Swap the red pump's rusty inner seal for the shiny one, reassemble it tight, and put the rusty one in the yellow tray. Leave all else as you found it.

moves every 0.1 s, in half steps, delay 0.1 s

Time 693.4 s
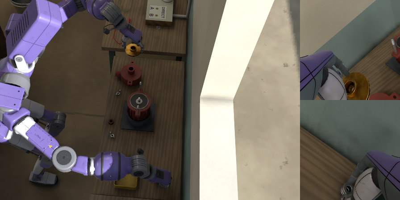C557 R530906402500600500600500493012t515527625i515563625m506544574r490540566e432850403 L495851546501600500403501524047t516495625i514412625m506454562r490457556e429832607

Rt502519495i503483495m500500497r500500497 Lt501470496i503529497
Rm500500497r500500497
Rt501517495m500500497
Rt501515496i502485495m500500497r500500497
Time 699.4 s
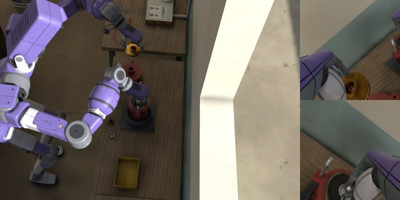C557 R504871488500600500600500492011t516528624i516563626m507545563r490543556e445834423 L495851546500600500403501524047t515495624i515411626m506454562r490457556e428832607

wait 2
Rt501507498i501493498 L500498500
R500498500t500501500i500499500 L500496500
Rt500499500i500501500
Rt500499500i500501500
Rt500498500i500502500
R500496500t500498500i500502500
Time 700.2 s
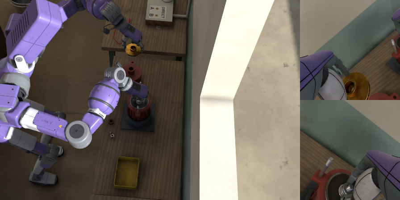C557 R504870488500600500600500493014t515526624i515565626m507545563r490543556e445834423 L495851546500600500403501524047t515495624i515411626m506454562r490457556e429832607

R498480499t500493500i500508500m500499503r500499503
R498458499t500491500i500511500m500499507r500499505
R501434498t500494500m500498507r500499505
R498418491m500500506r500499506 L499498496
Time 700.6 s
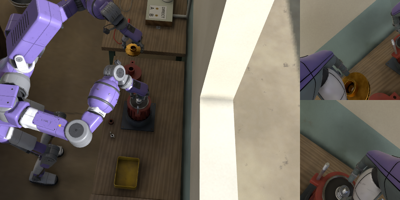C557 R504864488500600500600500493025t515518624i515574626m507544568r490542560e445832423 L495851546500600500403501524047t515495624i515411626m506454562r490457556e429832607

R489422467500498500500i500501499m499500505r500499505 L503500478
R481442438500496500500r500499504e476470449 L507500456
R475468415500492500500 L510498432
R472488406500490500500m500500501 L511496414
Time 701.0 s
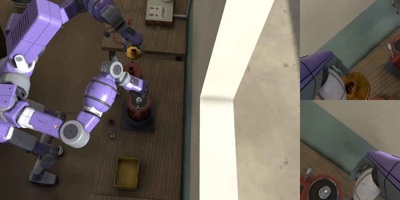C557 R501850479500600500600500495027t515517624i515576625m506543574r490540565e443825418 L496851540500600500403500524047t515495624i515411626m506454562r490457556e432832604

R471502403499490502500 L513494402
R471504403500490500500 L514494400
R470506405500490500500 L513496402e550484423
R470504405499492502500e432506429 L513496402
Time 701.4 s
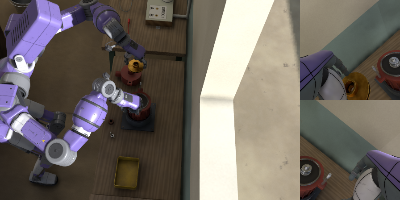C557 R495850458501600500600499502028t515517624i515576625m506543574r490540566e432828400 L499850519500600500403500524047t515495624i515411626m506454562r490457556e444831590

R472504406499492502500 L513494402
R472504406500492500500 L514498400
R476504420500492500500 L512512403
R481502438 L511530416
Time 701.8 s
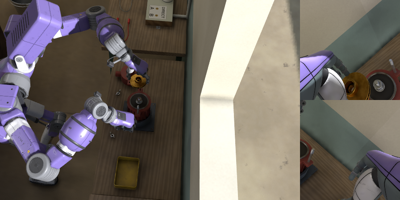C557 R489851438500600500600500508028t515517624i515576625m506543574r490540566e417830386 L502850498500600500403500524047t515495624i515411626m506454562r490457556e453828573

R490502464499498502500 L507548448e510516459
L504556480e502522492
R499500502 L501548498
L499534502
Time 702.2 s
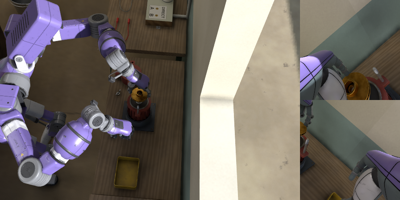C557 R487851431500600500599500510028t515517624i515576625m506543574r490540566e410830382 L504860488500600500403500524047t515495624i515411626m506454562r490457556e455831563

L500514500
hold
hold
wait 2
L500500500
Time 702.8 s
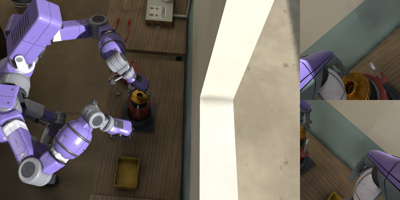C557 R487851432500600500599500510028t515517624i515576625m506543574r490540566e410831382 L504863488501600500403501524047t515495624i515411626m506454562r490457556e455834564

L500504500t503472497
L499508502
L498510499
L500508500
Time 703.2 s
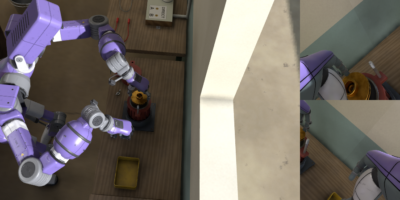C557 R487851432500600500599500510028t515517624i515576625m506543574r490540566e410831382 L504865488500600500403501524047t516495624i515412626m506454562r490457556e455835564

L500508500
L500508500
L500506500
L500506500t501472497i503527497
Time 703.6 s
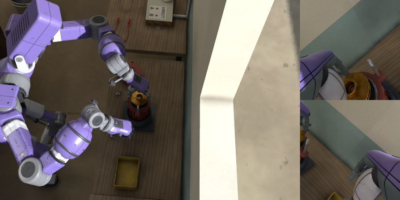C557 R487851432500600500599500510028t515517624i515576625m506543574r490540566e410831382 L504866488501600500403501524047t516495624i514412625m506454562r490457556e455836564

L500500500
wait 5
Lt500481499i501519499
L500498500t500494500i500505500
Lt500501500i500499500
Lt500501500i500499500
Lt500502500i500499500
Lt500502500i500498500
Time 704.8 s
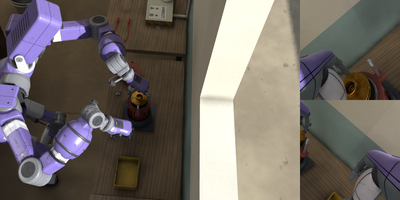C557 R487851432500600500599500510028t515517624i515576625m506543574r490540566e410831382 L504866488500600500403501524051t515498624i515409625m506454562r490457556e455836564

Lt500507500i500494500m500501502r500501502
L500496500t500508500i500492500m500501506r500501505
L498480499501500504500t500505500i500495500r500503506
L496464501503500509500m500500506r500502506
L496466499505500518500m500500506r500501505
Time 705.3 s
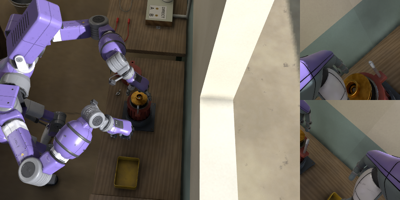C557 R487851432500600500599500510028t515517624i515576625m506543574r490540566e410831382 L503863488498600500403498524061t515505624i515401625m506456568r490460561e455835564

L498480499508500528500m500501505
L498488501509500534500r500500502
L496488501509500534500m500500502
L496490501509502532500m500500501r500500501
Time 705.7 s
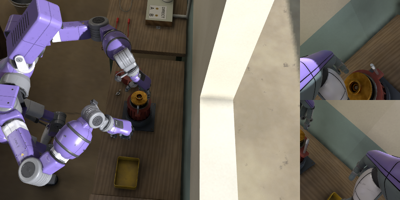C557 R487851432500600500599500510028t515517624i515576625m506543574r490540566e410831382 L502859489477597505406477524061t515505624i515402625m506457573r490460565e457830557

L496496501508502530500
L496510501504500520500
L496522501
L498518501
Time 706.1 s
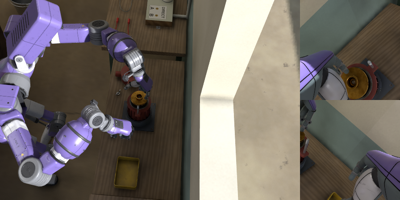C557 R487851431500600500599500510028t515517624i515576625m506543574r490540566e410831382 L500859489461591510412459523061t515505624i515402625m506456574r490460566e457827549

hold
hold
L481512473
L459512454e500500479
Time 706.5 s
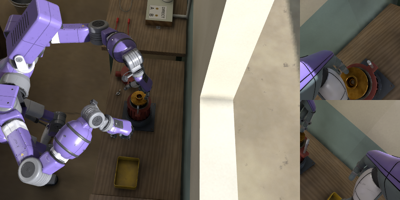C557 R487851432500600500599500510028t515517624i515576625m506543574r490540566e410831382 L500859488462592509411461523060t515505624i514402625m506456574r490460566e457828550

L436512468i502500500e500488506
L429512508e497494545
L442512547i503498500e495506565
L470512572
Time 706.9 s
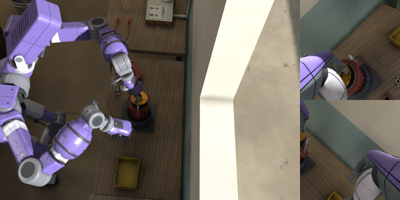C557 R487851431500600500599500510028t515517624i515576625m506543574r490540566e410831382 L487859485463592510411462523061t515505624i515401625m506456574r490460566e457826552

L512512577
L548512563
L572510526i498493499
L575510487i498490498
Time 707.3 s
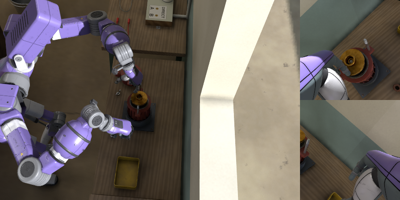C557 R487851432500600500599500510028t515517624i515576625m506543574r490540566e410830382 L492860498462592509411461523057t515505624i516410627m506456574r490460566e455828564

L553510449i499487497
L524512428i500489497
L483512430i501490496
L452512446i501488496e504500474
